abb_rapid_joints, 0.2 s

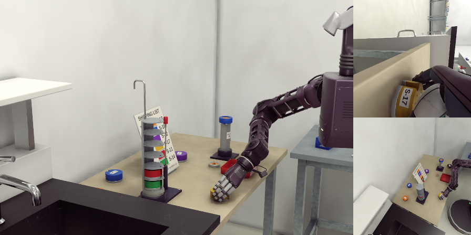R joints 58 41 -102 120 -2 -47 16, 441 -20 18, 68 -10 -73, 13 99 -2, 81, tips 13 -11 103, 18 89 104, 3 90 105, -11 90 103, -24 87 86. Torso joints 649. Base. Camera 391 1507 678, 13 -96 -24, -99 -14 0
MoveAbsJ [58.0,41.0,-101.9,119.6,-1.6,-46.8,16.4], vmax, fine, tool0;
g_MoveTo 80.6;
Set_thumb [12.7,-10.5,103.1];
Set_index [17.6,88.9,104.3];
Set_middle [2.9,90.0,105.4];
Set_ring [-10.6,89.8,102.6];
Set_little [-23.6,86.9,86.3];
Set_torso [649.0];
Set_base [0.0,0.0,0.0];

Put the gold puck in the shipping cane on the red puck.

MoveAbsJ [45.8,35.5,-98.3,119.3,-24.9,-65.3,19.3], vmax, fine, tool0;
Set_thumb [12.7,-11.4,103.6];
Set_index [17.6,89.0,104.6];
Set_middle [3.0,90.2,105.4];
Set_ring [-10.3,89.8,102.5];
Set_little [-23.8,87.1,86.6];
Set_base [-0.1,0.1,0.0];
